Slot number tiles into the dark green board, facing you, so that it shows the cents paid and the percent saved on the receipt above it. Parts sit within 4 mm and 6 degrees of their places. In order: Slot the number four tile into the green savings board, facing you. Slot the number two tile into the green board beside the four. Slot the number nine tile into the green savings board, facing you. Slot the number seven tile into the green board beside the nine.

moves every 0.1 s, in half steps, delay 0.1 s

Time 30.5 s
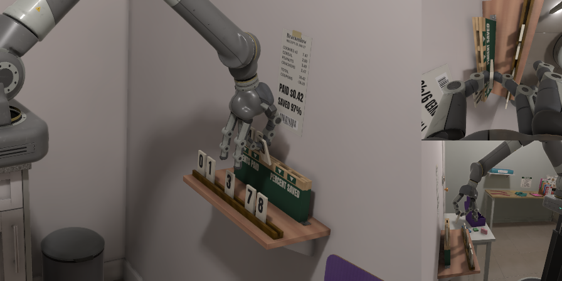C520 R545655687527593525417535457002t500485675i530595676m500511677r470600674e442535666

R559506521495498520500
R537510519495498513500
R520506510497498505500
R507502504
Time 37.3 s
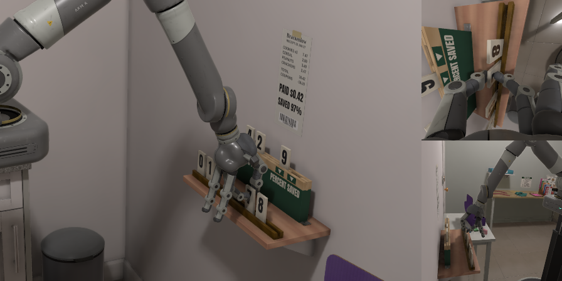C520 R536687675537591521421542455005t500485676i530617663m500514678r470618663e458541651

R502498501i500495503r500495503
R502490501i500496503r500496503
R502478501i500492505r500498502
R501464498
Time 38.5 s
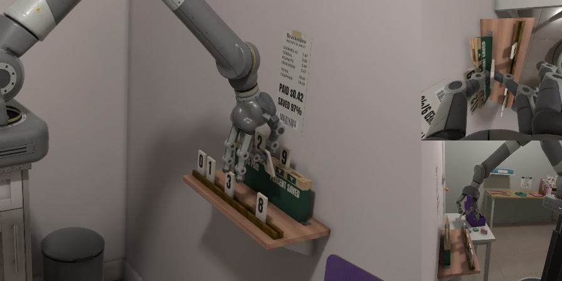C520 R549656674528593525418537457002t500487675i530598675m500513678r470601674e450538660

R571502518496498521500i500497501r500494502
R546510519495498515500
R528508516495498509500
R512502508498498504500
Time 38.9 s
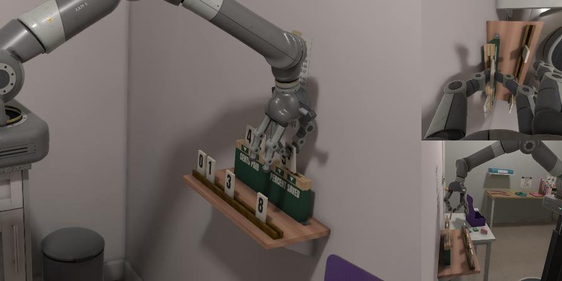C520 R562656678514597521414523454002t500487675i530594676m500513678r470594676e461554661

R504500502
hold
hold
hold
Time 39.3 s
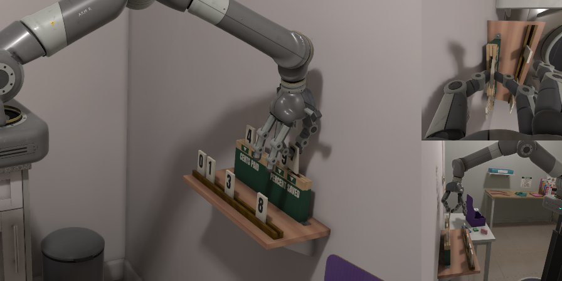C520 R563656678513597521414522454002t500487675i530594676m500513678r470594676e461555661

hold
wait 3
R498504499506502492500
R496508498511504483500
R495508497509502482500
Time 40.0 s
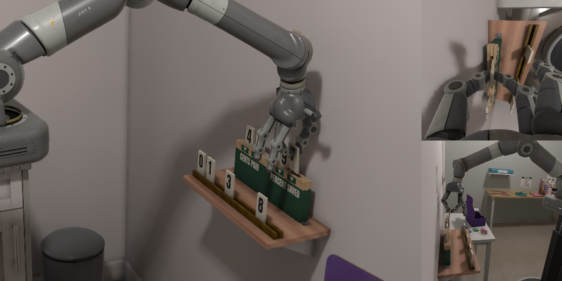C520 R563657679516596523414525455002t500487675i530594676m500513678r470594676e461553661

R496508498506502488500
R501512498
R501514498
R502508496
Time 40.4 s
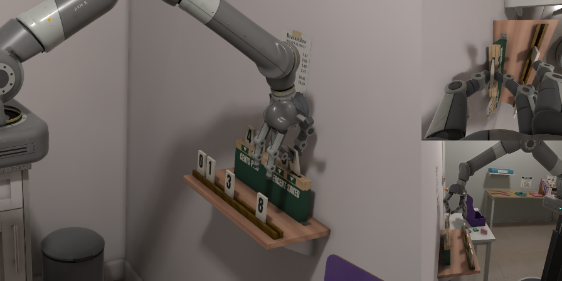C520 R563659678525593527416535458002t500487675i530594676m500513678r470594676e458548660

R502504496498500499500
R500504500494500495500
R500506509491500491500t500505499m500487495
R504504515493500487500
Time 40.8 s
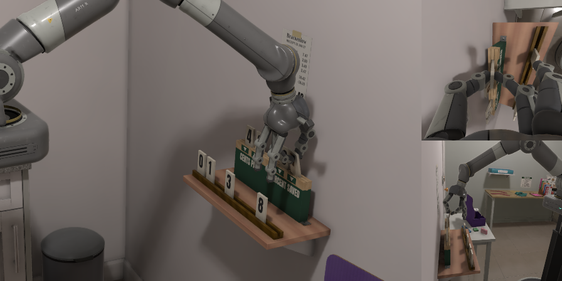C520 R563661678527593525417536457002t500487675i530594676m500513678r470594676e457549662

R506504514496500485500
R510504512498500486500
R510506512499502488500
R508510511500502491500
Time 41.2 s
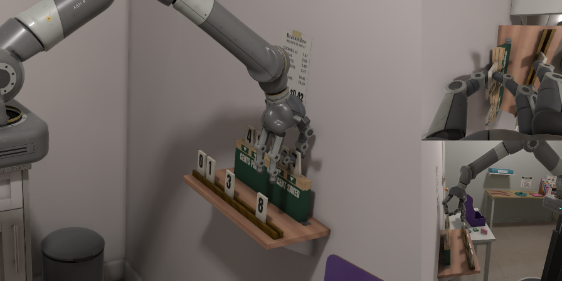C520 R564661680535591522421542456003t500485676i530594676m500512678r470594676e455548663

R506514505501500494500
R504516500
R502516501t500508496m500489495
R501510503501500498500
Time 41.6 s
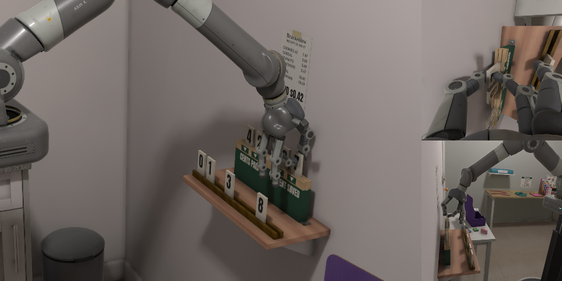C520 R566664681539589522422545456004t500484677i530594676m500512678r470594676e456548664

hold
hold
R502504501
Rt500506497m500492497
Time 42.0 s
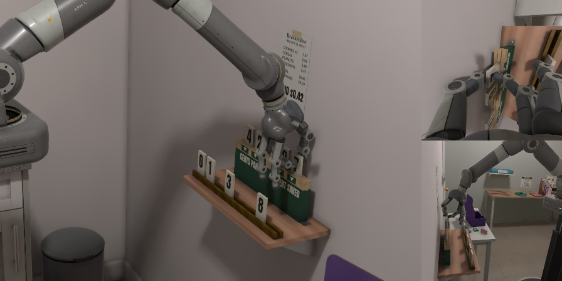C520 R566665682540589522423546456005t500484676i530594676m500512677r470594676e456549664

R499504502t500502499m500497499
Rt500499500m500501500
R497502501t500498500m500502500
R498500499t500497500m500504501
R500488500t500496500m500505501
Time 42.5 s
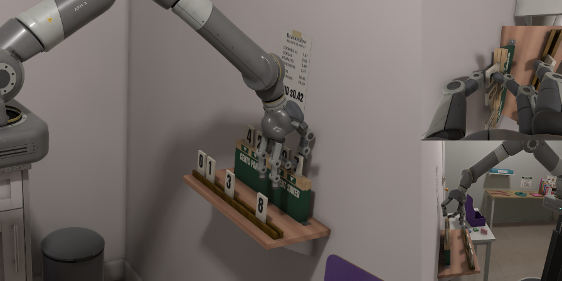C520 R565665682540589523423546456008t500482677i530594676m500513676r470594676e456548664

R500474500t500495499i500514493m500507501r500513493
R495458497i500520489m500505501r500522488
R485446495m500504501
R462440486499500502500t500490500i500515489m500511500r500513492
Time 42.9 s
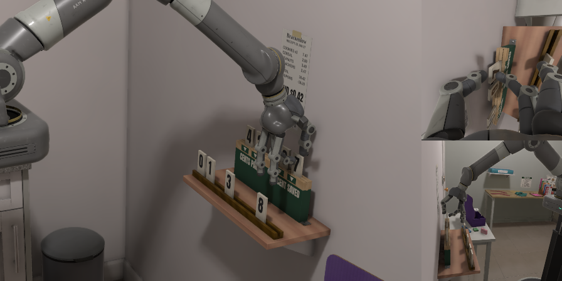C520 R565660682540589523423546456018t500477676i530605671m500519678r470605671e454545663

R438438476498500504500t500488500i500512491m500513500r500511492
R417450469i500510493r500509493
R409466467498500504500e438430471
R411480468497500505500i500503498r500502498
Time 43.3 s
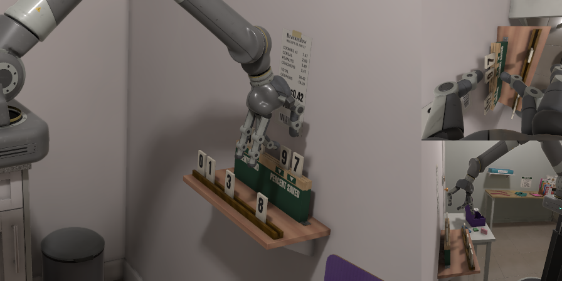C520 R553647677539589522422545456040t500467676i530622659m500531678r470623659e442532660

R420488473r500502498
R438494480498500504500
R461498489
R482502495r500503497
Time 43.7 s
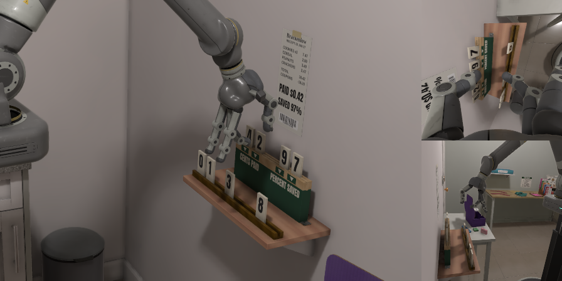C520 R536644671538590521422543456044t500465676i530624658m500533678r470622659e431521654

hold
hold
hold
hold
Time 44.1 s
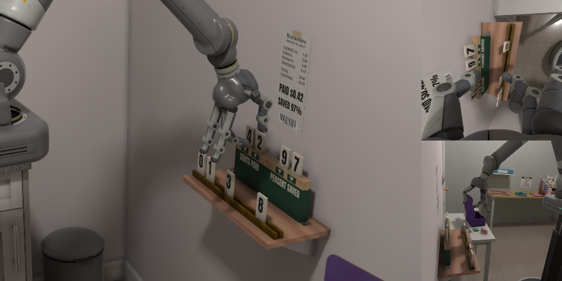C520 R533644670537590521421543455045t500465676i530623658m500533678r470622659e430520654

Rr500504496
hold
hold
hold
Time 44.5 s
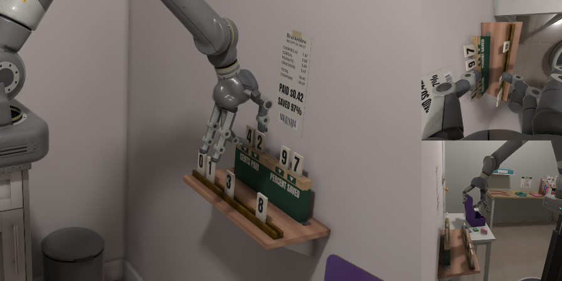C520 R533644670537591521421542455045t500465676i530623658m500533678r470622659e430520654

hold
hold
hold
hold
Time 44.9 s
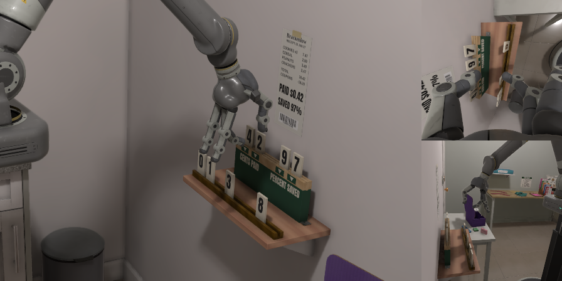C520 R533644670537591521421542455045t500465676i530623658m500533678r470622659e430520654

done
